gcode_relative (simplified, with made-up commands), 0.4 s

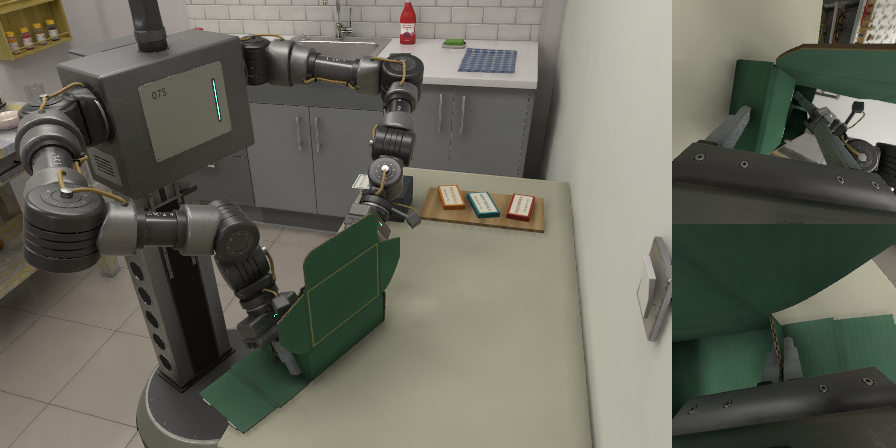R 604 -206 20, 49 0 -87, 0 -100 0, 2. L 582 -9 98, 18 -81 -56, -4 -57 82, 90. Base. Camera 1109 -656 734, -55 64 -53, 77 63 -5

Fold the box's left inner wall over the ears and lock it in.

T1 G91 G1 X0.0 Y0.0 Z0.0 A0.0 B0.0 C0.0 S0.2
T2 G91 G1 X-4.3 Y4.6 Z-18.6 A12.1 B-3.1 C2.0 S84.6
